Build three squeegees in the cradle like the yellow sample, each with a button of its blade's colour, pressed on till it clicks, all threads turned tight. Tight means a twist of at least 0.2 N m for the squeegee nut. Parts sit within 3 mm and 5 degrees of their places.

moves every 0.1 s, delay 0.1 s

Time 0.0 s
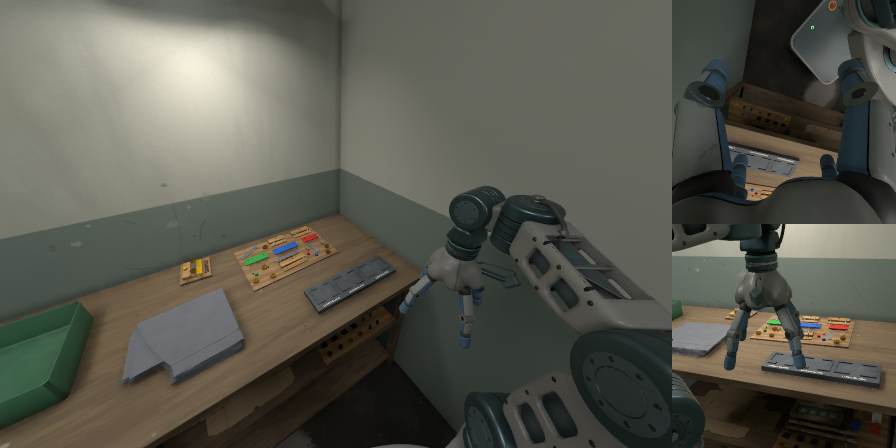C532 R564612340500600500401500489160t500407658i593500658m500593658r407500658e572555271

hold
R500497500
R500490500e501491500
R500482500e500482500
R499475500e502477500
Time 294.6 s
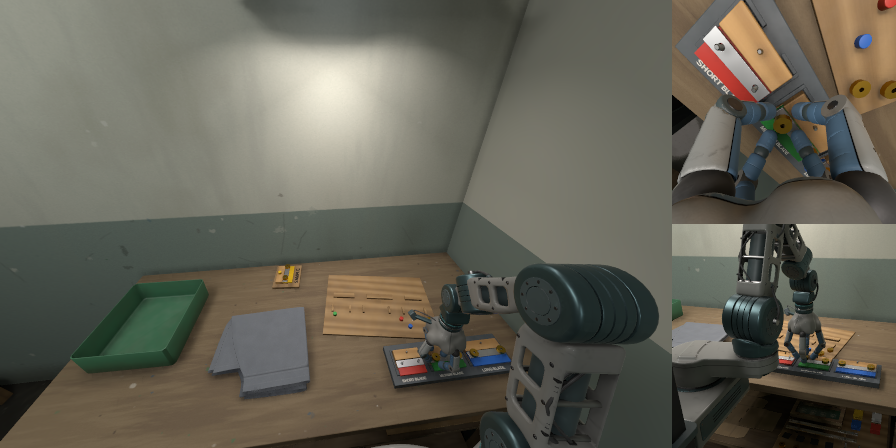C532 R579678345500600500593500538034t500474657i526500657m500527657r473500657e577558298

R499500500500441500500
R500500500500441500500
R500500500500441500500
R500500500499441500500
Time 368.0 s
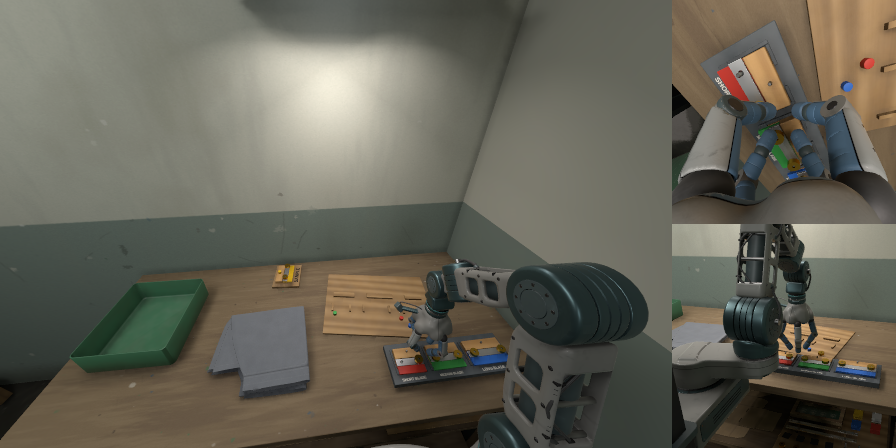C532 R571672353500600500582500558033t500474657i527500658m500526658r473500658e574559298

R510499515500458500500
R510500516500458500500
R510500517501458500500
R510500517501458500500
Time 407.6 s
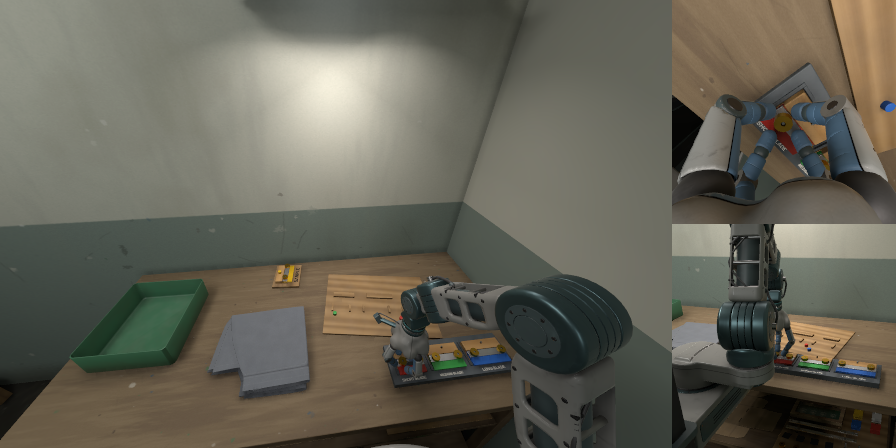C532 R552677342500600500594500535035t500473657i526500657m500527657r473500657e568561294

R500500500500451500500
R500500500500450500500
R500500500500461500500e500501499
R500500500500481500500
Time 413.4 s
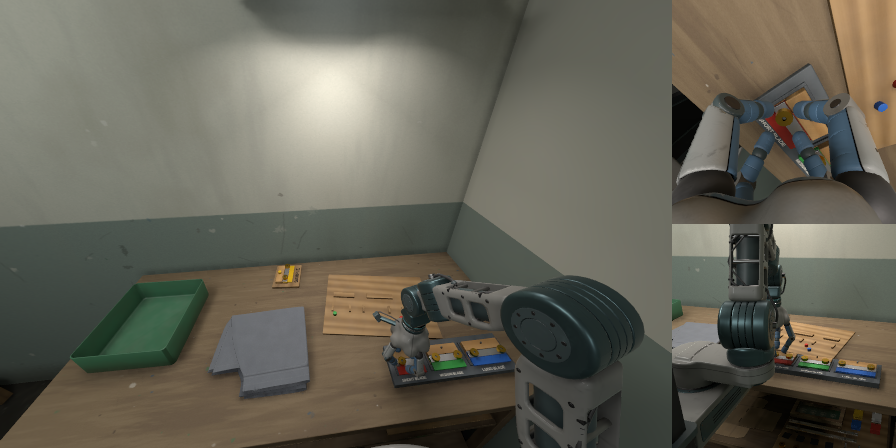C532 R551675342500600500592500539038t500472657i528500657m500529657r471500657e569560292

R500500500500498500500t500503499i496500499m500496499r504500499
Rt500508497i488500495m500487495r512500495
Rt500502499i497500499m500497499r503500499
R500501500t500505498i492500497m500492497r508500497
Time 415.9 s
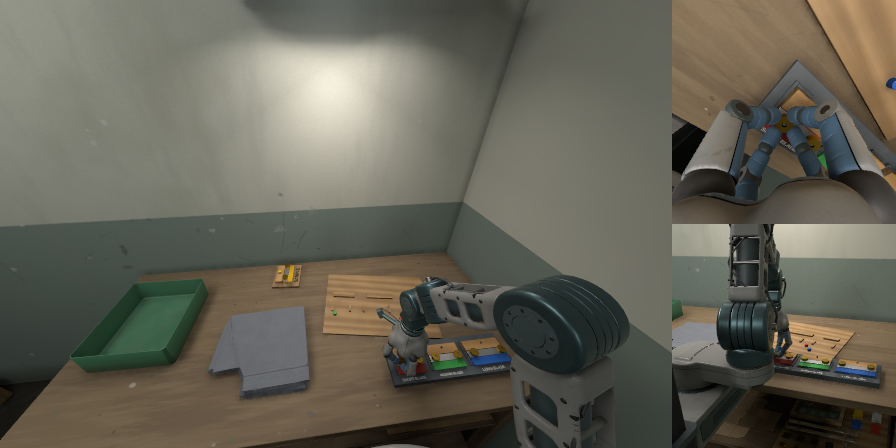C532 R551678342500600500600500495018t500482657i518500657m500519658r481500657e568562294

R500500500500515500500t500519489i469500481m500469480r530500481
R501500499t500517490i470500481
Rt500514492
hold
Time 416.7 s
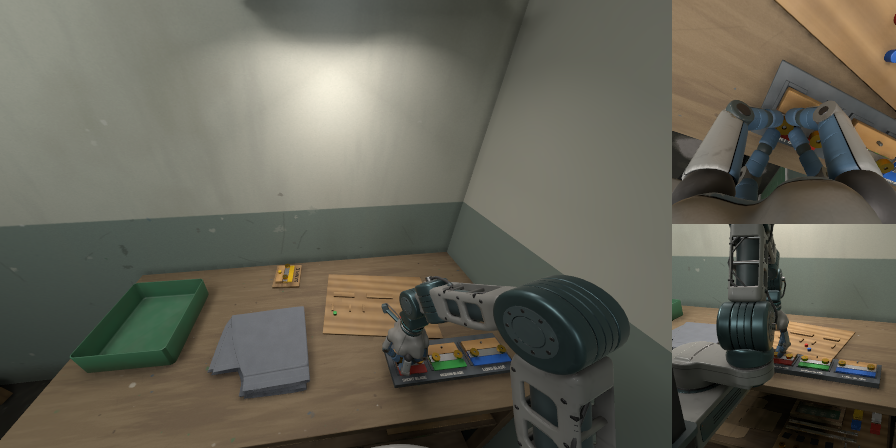C532 R551678342500600500597500475017t500486654i516500657m500521658r480500658e568562294

R501501498500527500500t500512494i473502482m499466478r532502479
R500501499499528500500i472502482m499466477r532502478e499504498
R500503499499527500500t500512494i474500483m500471482r528500483
R500505499499521500500i478500486m500478486r522500486
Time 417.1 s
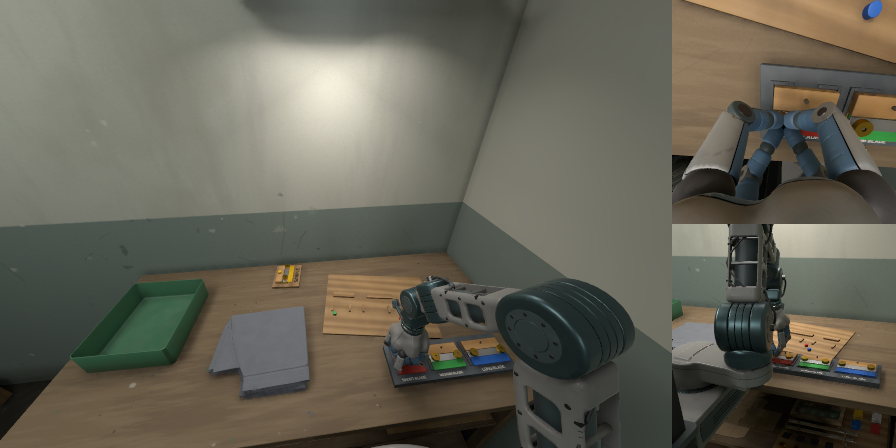C531 R551677343500600500577500437006t500487654i512500654m500513654r487500654e568562292

R500506499500512500500
Rt500513493i477500485m500476485r523500485
hold
hold
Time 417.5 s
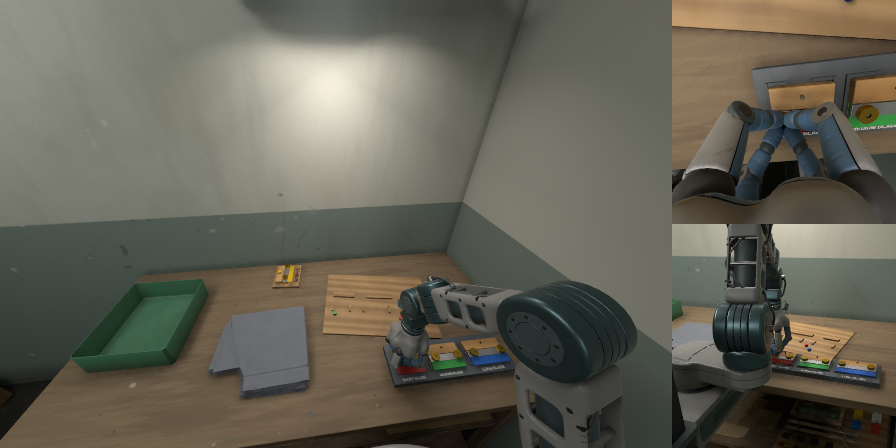C531 R551676343500600501571501429007t500487654i512500655m500513654r486500654e568562292

Rt500510494i480500487m500480487r520500487
Rt500498499i496500496m500496496r504500496
Rt500483503i515500502m500514502r486500502
R499505499t500478503i522500503m500521503r479500503
R499504499499500500500t500476505i526500505m500525505r476500505
Rt500490502i518500503m500518503
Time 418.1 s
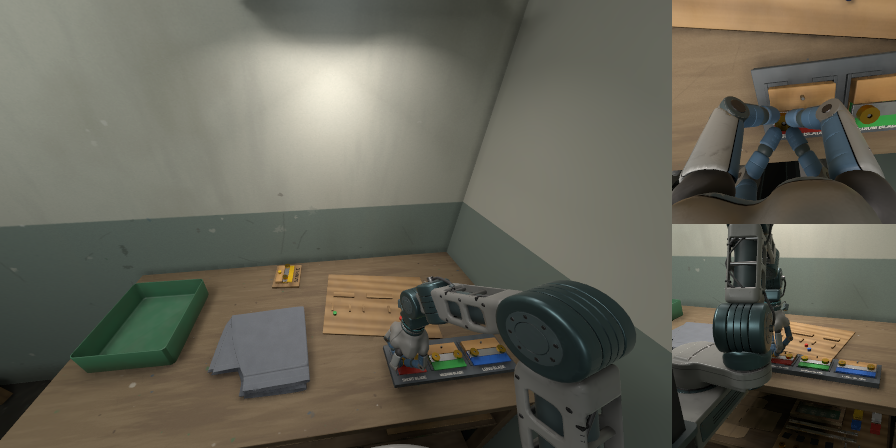C532 R551677342500600500570500429036t500470657i526500656m500526656r474500656e568563292

Rt500498501i506500501m500506501r495500501
hold
Rm500498500r502500500
Rm500498500
R500499501
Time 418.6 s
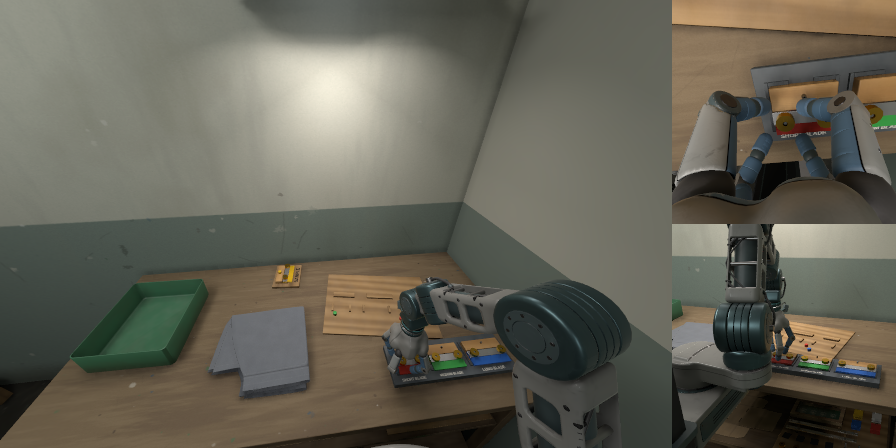C532 R551678342500600500571500429051t500465658i534500657m500535658r465500658e568563293

R500496501
R500494500
R500492499
R500493499i499500500
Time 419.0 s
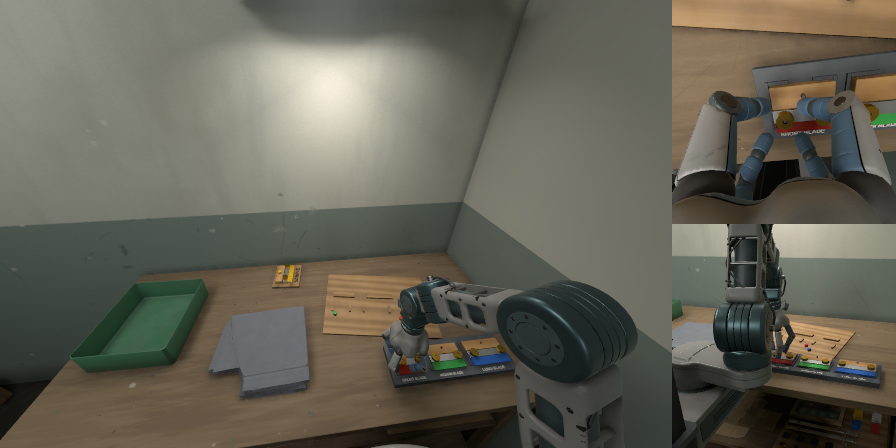C532 R551675342500600500571500429050t500465658i535500658m500535658r465500658e568562291

hold
hold
hold
R500500501500489500500t500506500i495500500m500495500r506500500
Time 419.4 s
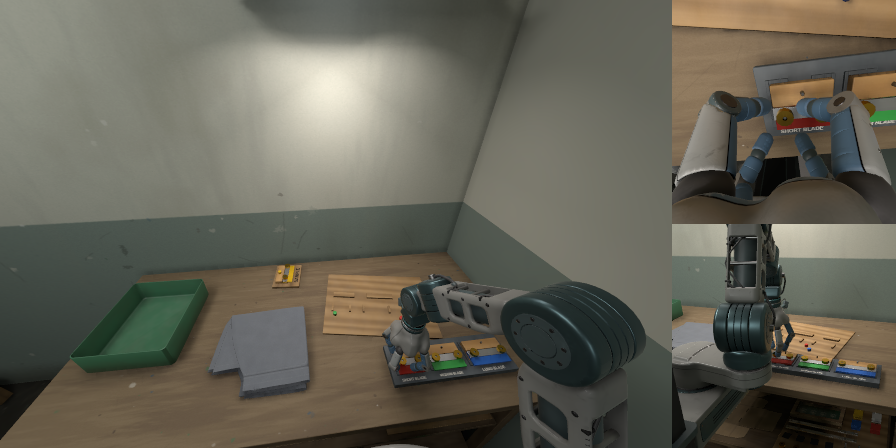C532 R551674342500600500571500429050t500465658i534500658m500535658r465500658e568561291

R500500501500477500500
R500500500500467500500t500506500i495500500m500495500r506500500
R500500500500461500500t500502499i499500499m500499499r502500499
R500500500500458500500t500507498i491500497m500491497r509500497
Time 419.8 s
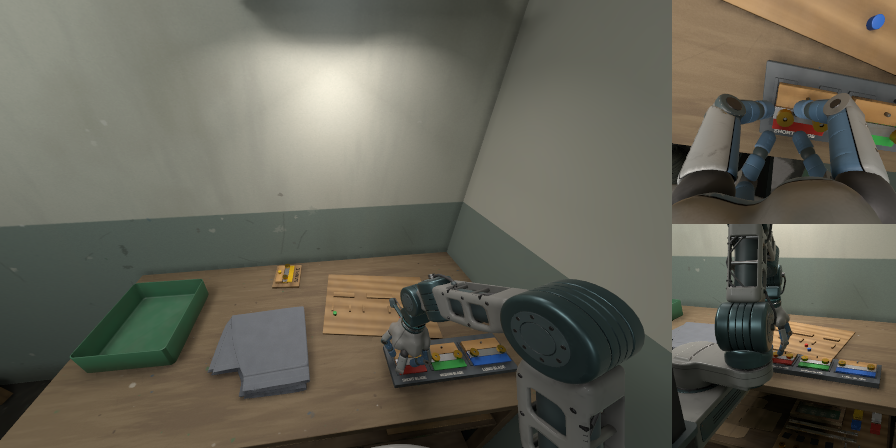C532 R551674342500600500594500466039t500472658i529500657m500530657r471500658e569561291

R500500500500458500500t500502500i497500500m500497500r502500500
R500500500500458500500t500506498i491500497m500491497r509500497
R500500500500461500500t500511495i483500493m500483493r517500492
R500500500500475500500t500498500i502500501m500502501r498500501
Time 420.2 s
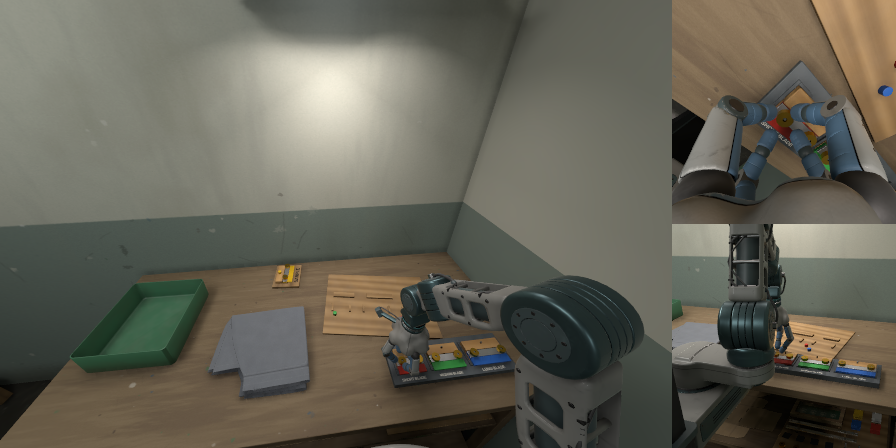C532 R551674342500600500598500520027t500477656i523500655m500523656r478500656e569560292

R500500500t500495502
hold
Rm500505502
hold
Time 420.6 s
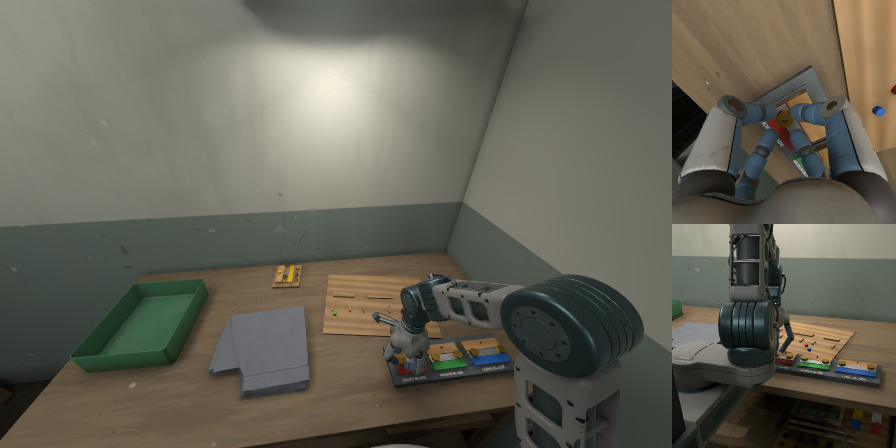C532 R551674342500600500594500534033t500474657i526500657m500526657r474500657e569560292

R500501500
R500503500
R500505500
R500507500e498505502
R500507500
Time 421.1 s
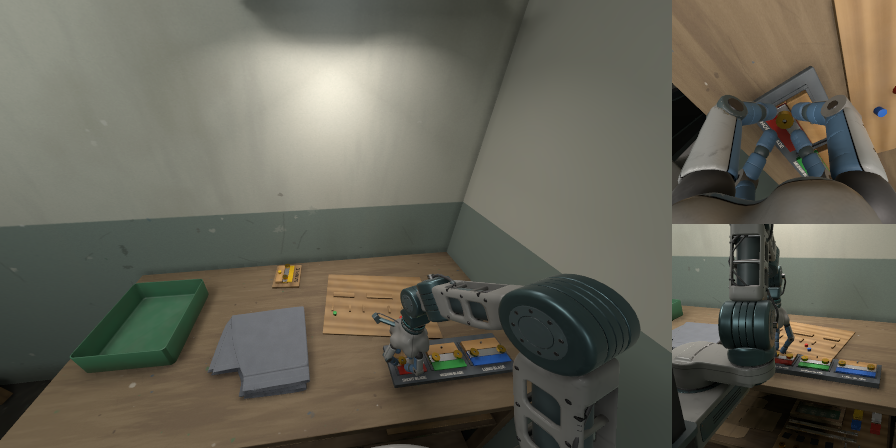C532 R551675342500600500594500534033t500474657i526500657m500526657r474500657e568560293

R500504500
R500503500
hold
hold
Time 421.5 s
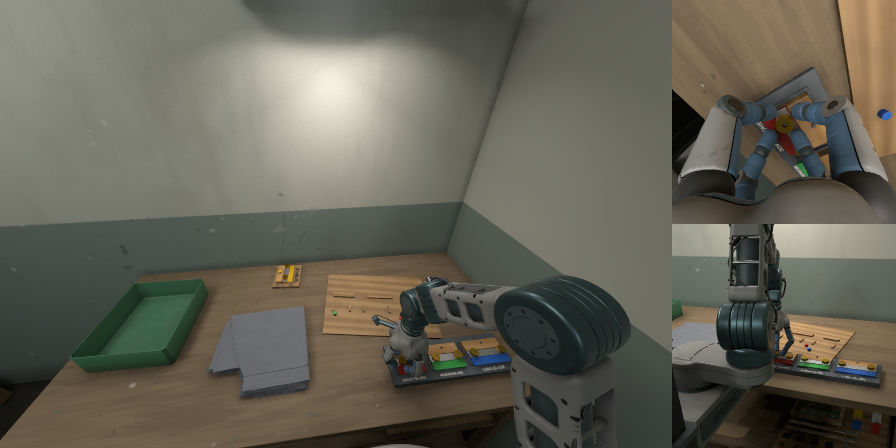C532 R551678342500600500594500534033t500474657i526500657m500526657r474500657e568562294

hold
Rt500504500i496500500m500496500r504500500
R501500501
R501500501500501500500t500504500i496500500m500495500r505500500
R500500501500502500500t500504500i496500500m500495500r505500500
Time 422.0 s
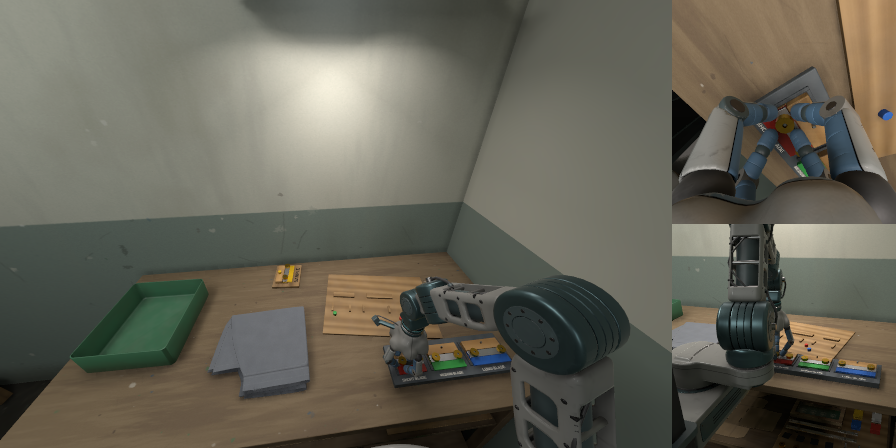C532 R551678342500600500594500534028t500477657i524500657m500524657r476500657e568562294

R500500500500505500500t500504500i496500500m500495500r505500500
R500500500500508500500t500504500i496500500m500495500r505500500
R500500500500514500500t500499500i496500500m500501500r499500500
R500500500500520500500t500503498i495500498m500494497r506500497
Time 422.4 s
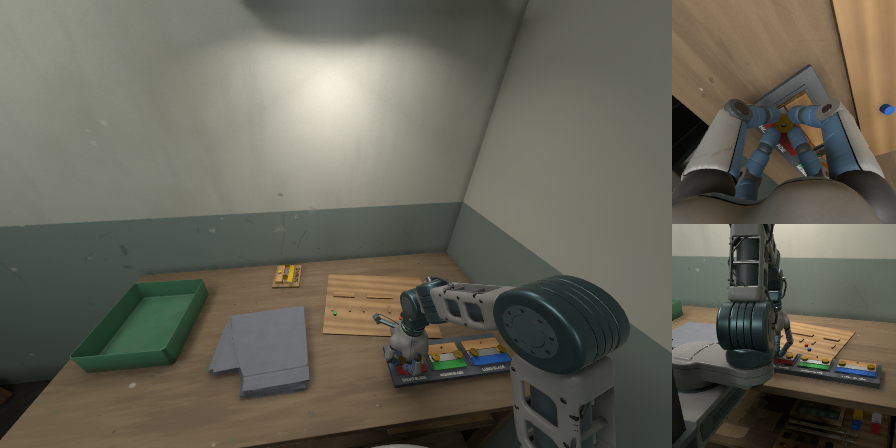C532 R551678342500600500597500525020t500480658i520500658m500520658r480500658e568562294

R500500500500523500500t500511494i483500491m500482490r519500490
R500500500500523500500t500515493i479500488m500476487r524500487
R500500500500523500500t500515492i478500487r525500486
R500500500500522500500t500517491i475500485m500474485r527500484
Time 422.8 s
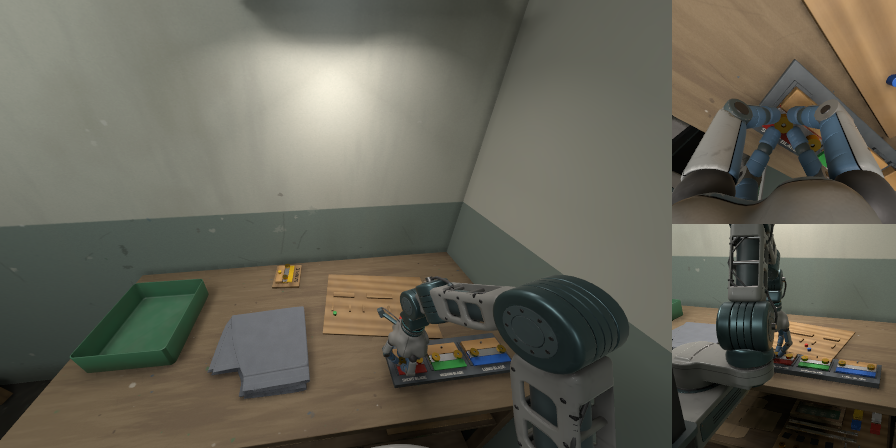C532 R551678342500600500600500492019t500481657i519500657m500519657r481500658e568562294

R500500500500515500500t500519490i473500483m500471483r530500482
Rt500519489i472500482m500470481r532500480
Rt500514493i480500489m500478488r525500486
Ri482500490m500480489r523500487
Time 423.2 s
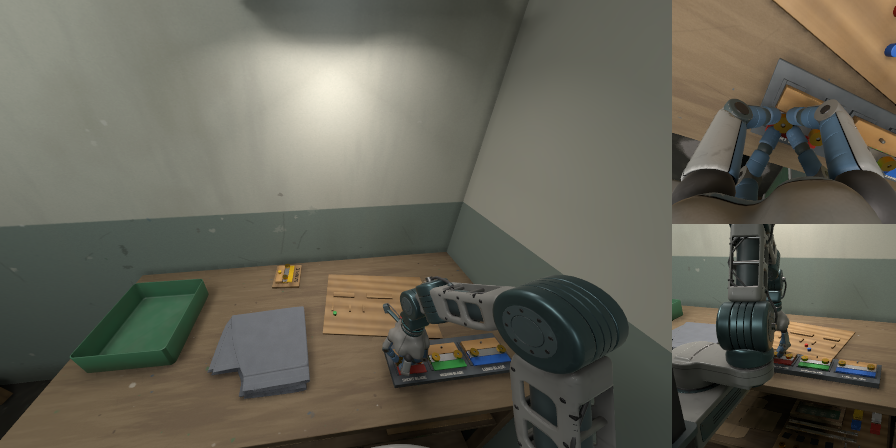C532 R551678342500600500597500475018t500481656i517500656m500518657r481500658e568562294

Rt500513494
hold
R500500500500506500500
R500500500500517500500
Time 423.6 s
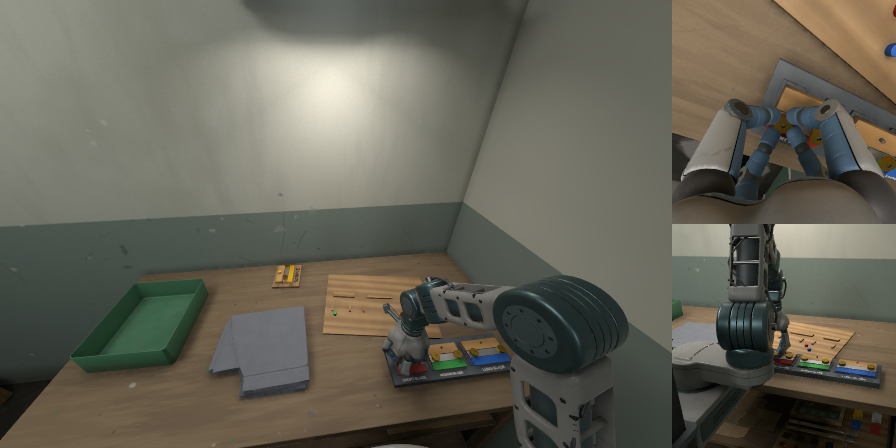C532 R551678342500600500596500472018t500481656i518500656m500518657r481500657e568562294

R500500500500524500500
R500500500500527500500
R500500500500528500500t500514493i480500488m499478487r524500486e500502496
R500500500500528500500t500516492i477500486m499475485r527500484
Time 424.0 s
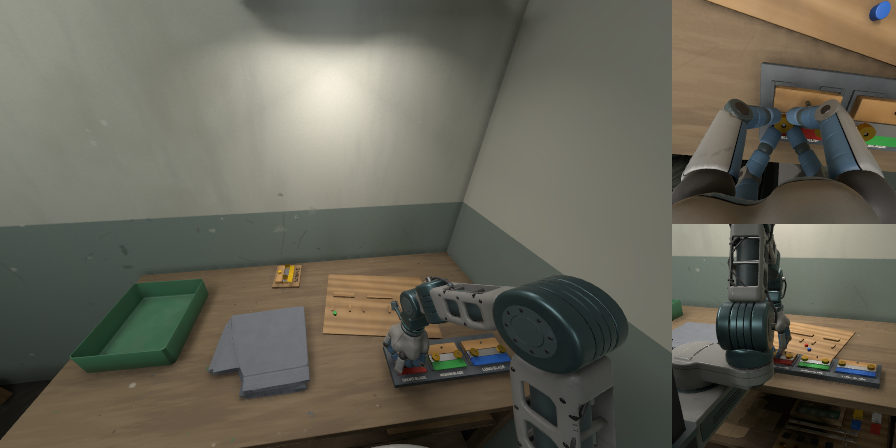C532 R551678342500600500579500439017t500482656i518500656m500518657r481500657e568562293

R500500500500528500500t500518491i474500484m499472483r529500482
R500500501500528500500t500519490i472500482m499471482r530500481
R500500500500522500500m499470481
R500500500500512500500m499470481
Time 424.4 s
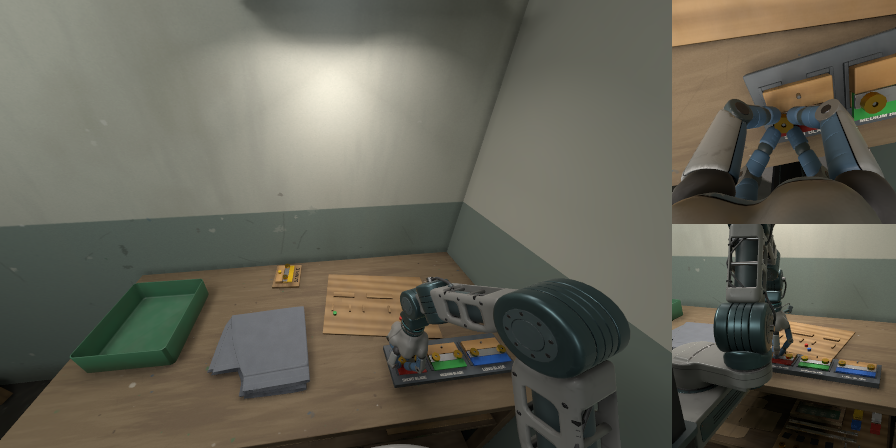C532 R551678342500600500552500414018t500482657i518500656m500518657r482500657e568563293

hold
hold
R500499501500498500500t500512494i481500490m499480489r521500489
R500499501500495500500t500504498i493500497m500493497r507500497
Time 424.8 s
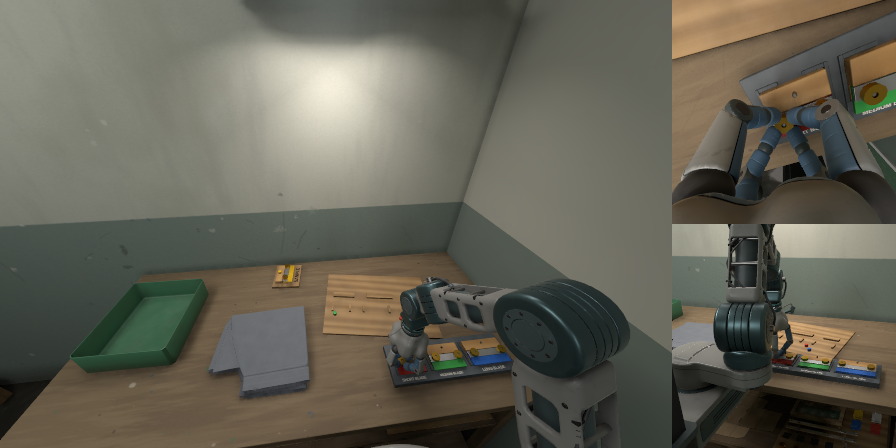C532 R551678342500600500549500413017t500482657i518500656m500518657r482500657e568563293

R500499500501488500500t500499500i501500500m500501500r499500500
R500499500501478500500t500497500i503500500m500503500r497500500
R500499500500463500500t500495499i505500499m500504499r496500499
R500500500500451499500t500494500i506500499m500505499r494500499
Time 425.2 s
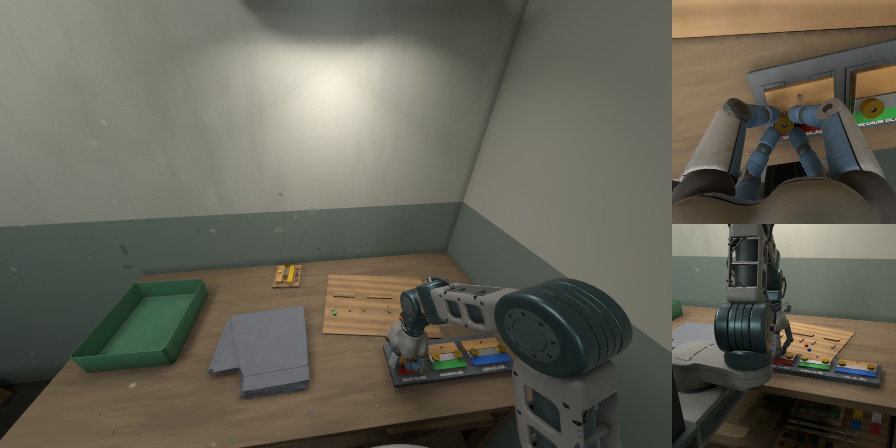C532 R551677342500600500575500434025t500479657i522500657m500522658r478500658e568562293

R500501500500445500500i505500501e500500500
R500500500500443500500i503500501r497500500
R500500500500443500500t500499501
R500500501500443500500
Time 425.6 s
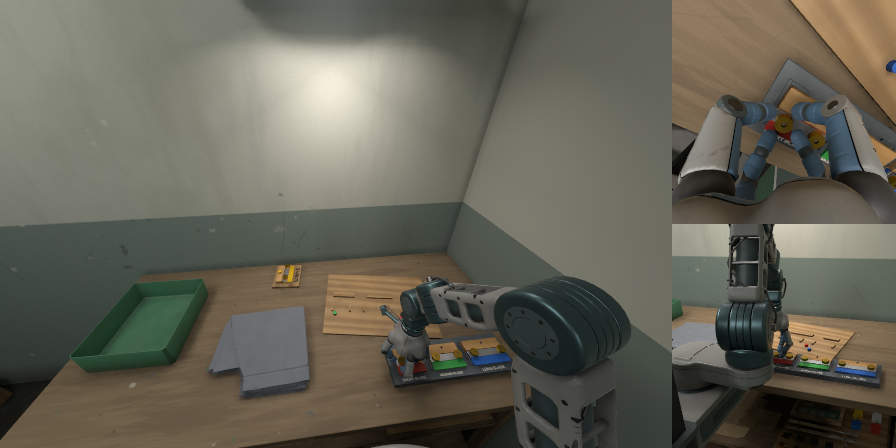C532 R551678342500600500600500510033t500474657i526500657m500526657r474500657e568562294

R500500500500444500500
R500500499500444500500
R500500500500443500500e500501499
R500500500500443499500
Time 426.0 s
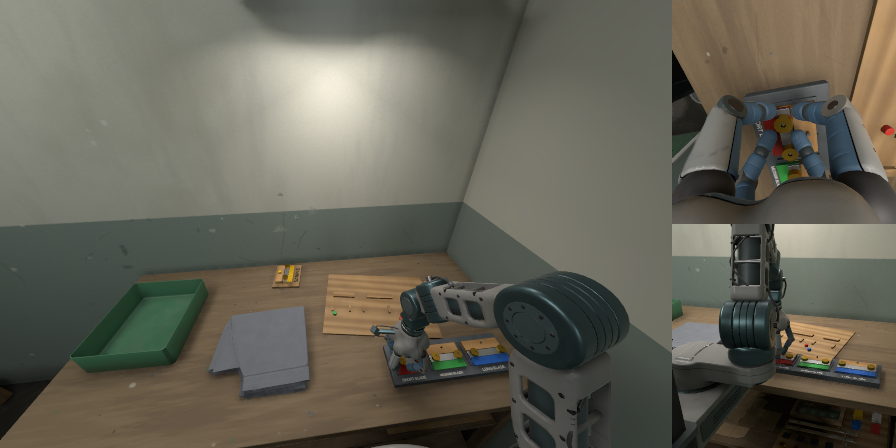C532 R551678342500600500568500573034t500474658i526500657m500527657r474500657e568561294

R500500499500443499500
R500500500500447500500
R500500500500467500500
R500500500500488500500
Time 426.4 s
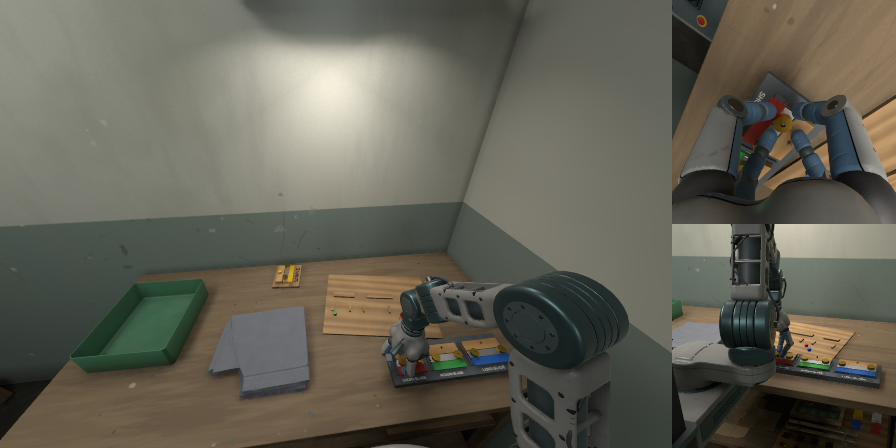C532 R551678342500600500494500600034t500474658i526500657m500527657r474500657e568561294

hold
R500500501
hold
Rt500505500i496500501m500496501r504500501
R500500499i496500501
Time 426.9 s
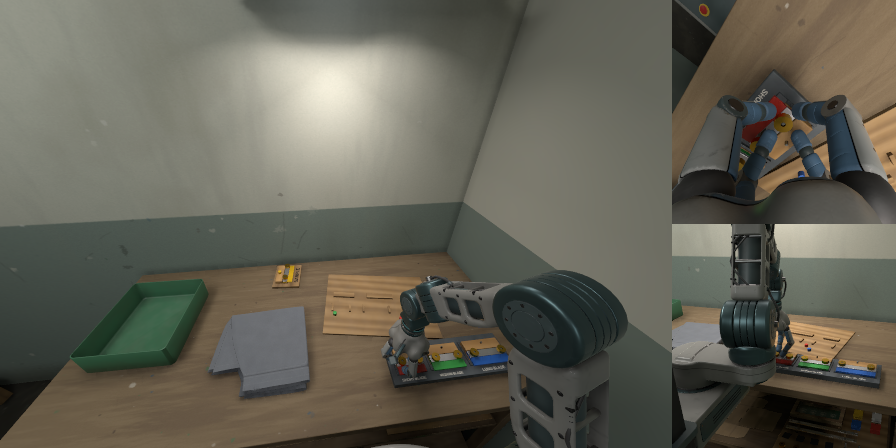C532 R551678342500600500493500600034t500474658i526500657m500527657r474500657e568561295

R500500499500501500500t500505500i495500500m500496500r504500500
Rt500506500i494500500m500494500r506500500
R500500500500503500500t500505500i494500500m500494500r506500500
R500500500500506500500t500500499i494500500
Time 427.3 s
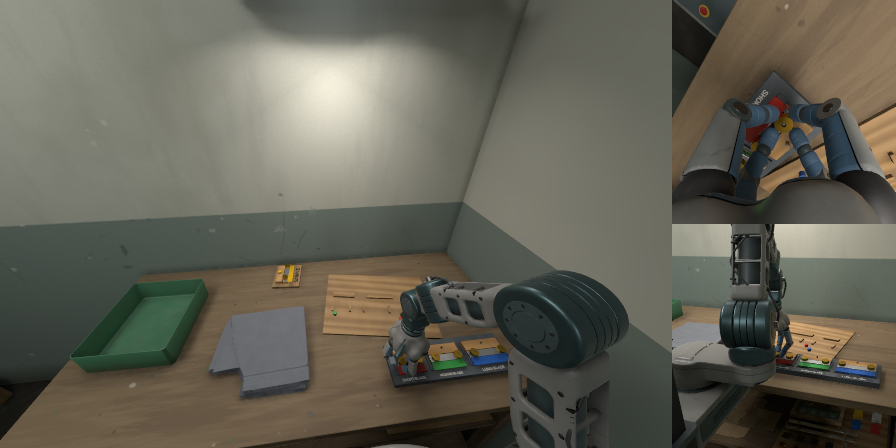C532 R551678342500600500494500600022t500480658i521500658m500521658r479500658e568561295

R500500500500511500500t500505497i493500496m500493496r506500496
R500501500500517500500t500513493i481500489m500482489r518500489
R500501500500528500500t500520489i471500481m500472482r528500482
R501500500500542500500t500521489i469500480m500469481r530500481
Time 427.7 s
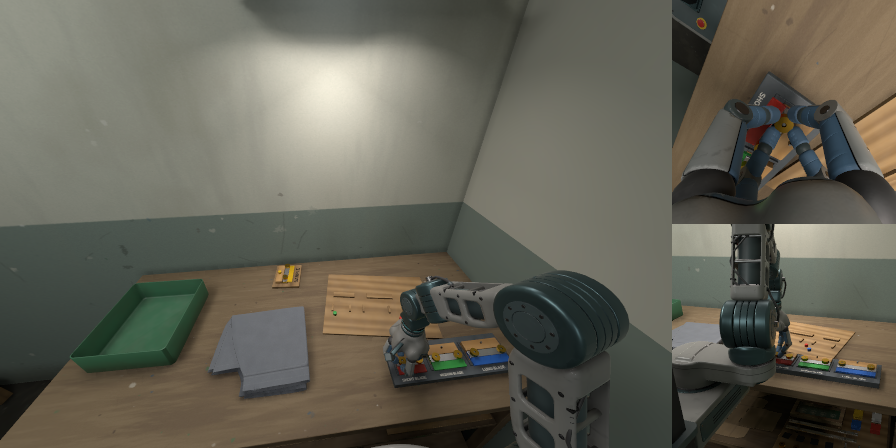C532 R551678342500600500514500599019t500482657i519500658m500520657r481500657e568561295

R501500501500546500500i471500481e500503498
R501500501500538500500t500518490
R501500500500531500500m500471482
R501500500500528500500
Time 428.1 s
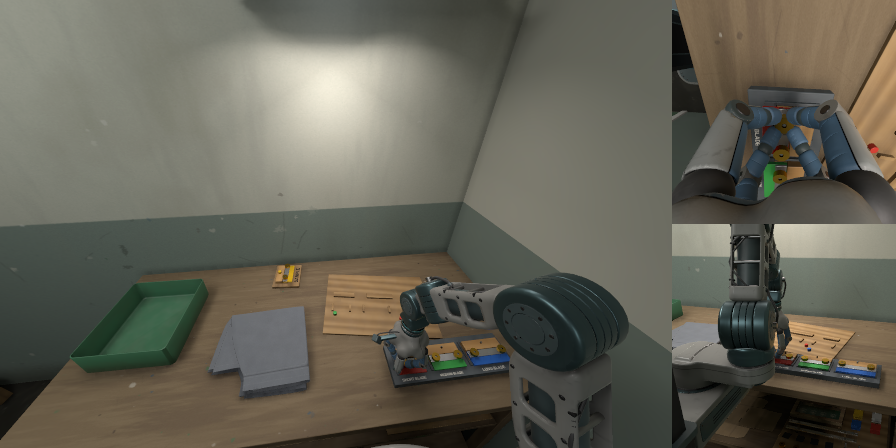C532 R551678342500600500566500575017t500482656i518500657m500519657r482500656e568561294

R501500500500528500500
R501500500500529500500
R501500501500530500500
R502500501500529500500
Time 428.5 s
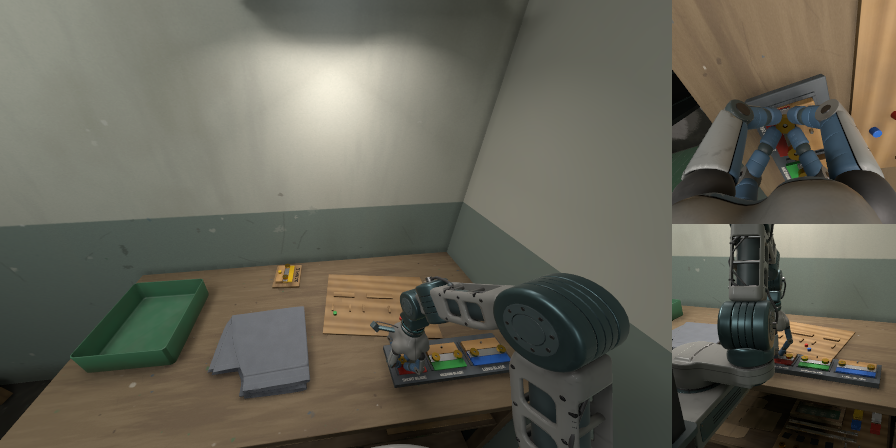C532 R551678342500600500590500544018t500483656i519500657m500520657r482500656e568561294

R501500501500522500500m500469480r528500483
R501500500500511500500
R501501500
hold
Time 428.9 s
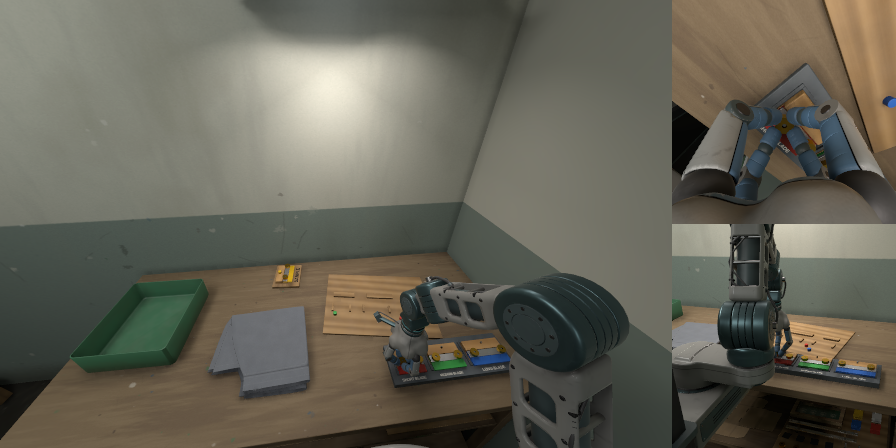C532 R551678342500600500598500520016t500483656i518500657m500519657r482500656e568561294

R501500500
R501500500500502500500
R501500500500511500500
R501500500500522500500e500503497
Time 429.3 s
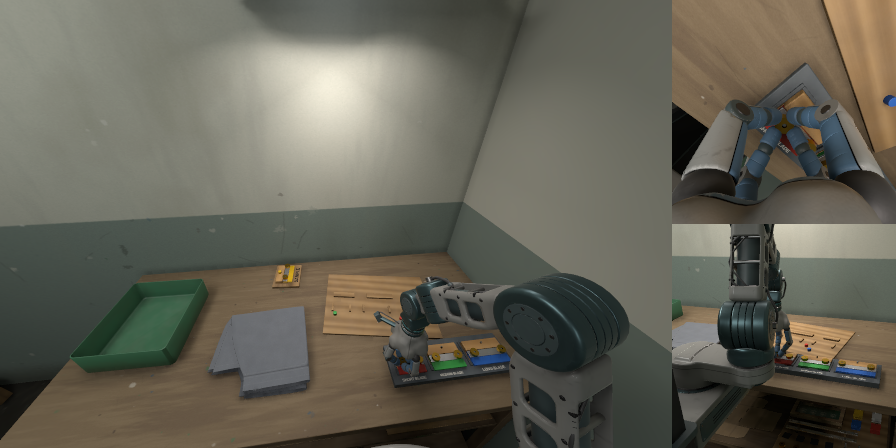C532 R551678342500600500599500517016t500483656i518500657m500519657r482500656e568561294

R501500500500527500500
R501500500500528500500
R501500500500528500500
R501500500500527500500
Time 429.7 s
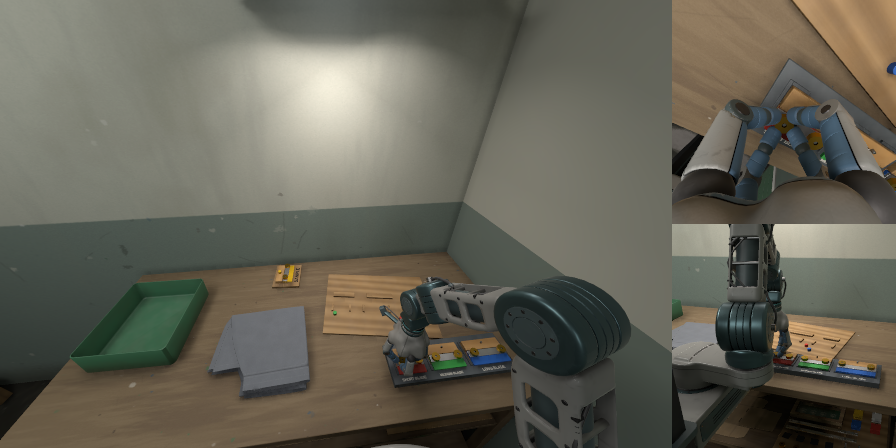C532 R551678342500600500598500481018t500482656i518500657m500520657r481500657e568562293

R501500499500518500500
Rt500516491i474500484r531500480
hold
hold
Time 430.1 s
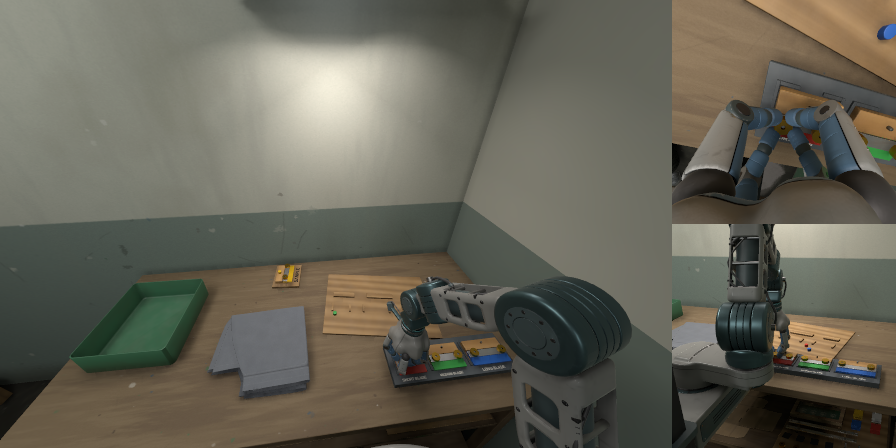C532 R551678342500600500592500461017t500484656i516500656m500520657r479500658e568562293

R500501499500511500500
R500501499500522500500i475501485m499468480
R500500499500527500500m499469480r532501479
R500500500500528500500t500517491m499470480r531501480
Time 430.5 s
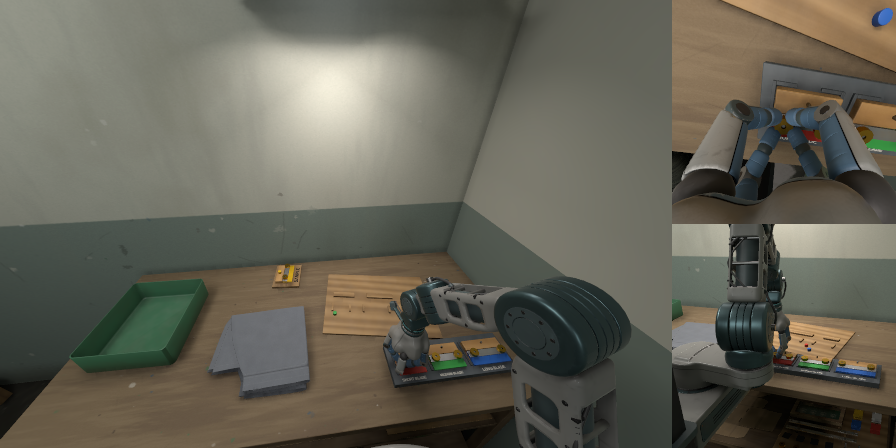C532 R551678342500600500582500443017t500483656i517500656m500519657r481500657e568562293

R500500500499528500500i473501483m499470481r530501481
R501500499499526500500
R501500500500517500500i472501482m499471481r529501481
Re500501496
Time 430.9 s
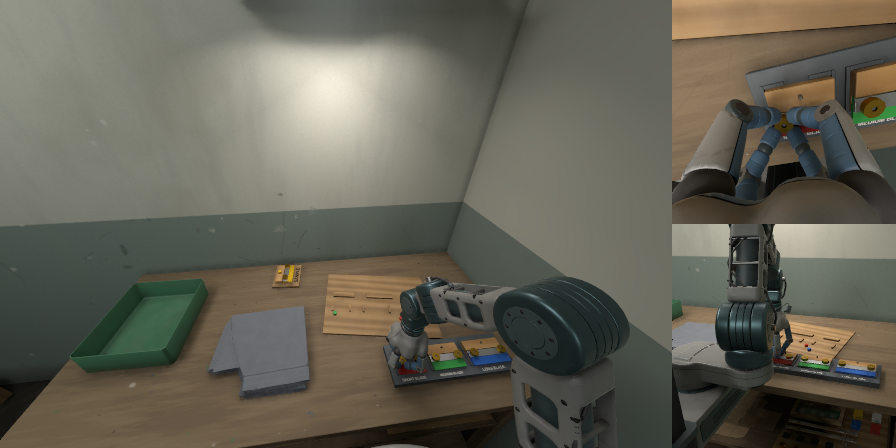C532 R551678342500600500559500419018t500482657i518500657m500519657r481500657e568562293

R500500499m499470480
Ri473501483m499470480r531501480
Rm499470481
R499500499500500500500t500510496i486500493m499484492r517500492
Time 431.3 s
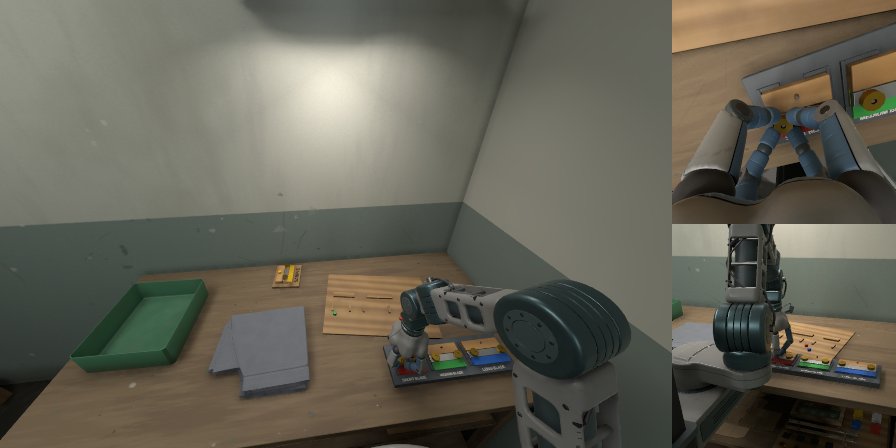C532 R551678342500600500554500416018t500482657i517500657m500519657r480500657e568563293

R499500499500498500500t500499500i501500500m500501500r501500500
R499500499500493500500t500498500i502500500m500502500r498500500
R500499499500485500500t500496500i504500500m500504500r496500500
R500499500500473500500t500495500i506500500m500505500r494500500
